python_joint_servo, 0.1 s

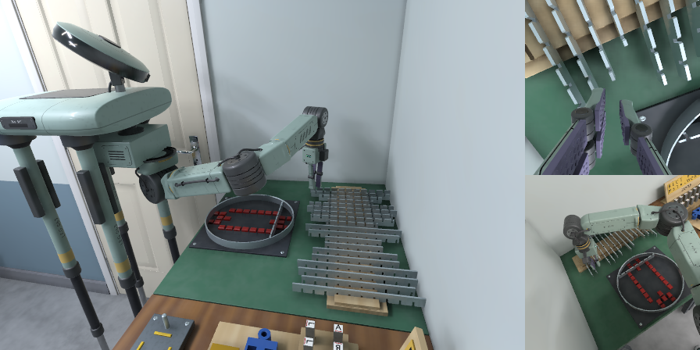R joints 23 105 -80 91 -74 100 -88, 706 217 956, -2 0 -100, -37 -93 1, 15. Torso joints 617. Base. Camera 801 -771 1444, -26 87 -41, 97 25 -7
arm.servo_j([0.403, 1.829, -1.396, 1.585, -1.292, 1.745, -1.533])
arm.gripper.move(0.015)
torso.move(0.617)
base.move(0.000, 0.000, 0.000)

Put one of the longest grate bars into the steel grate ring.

arm.servo_j([0.303, 1.815, -1.409, 1.476, -1.334, 1.753, -1.785])
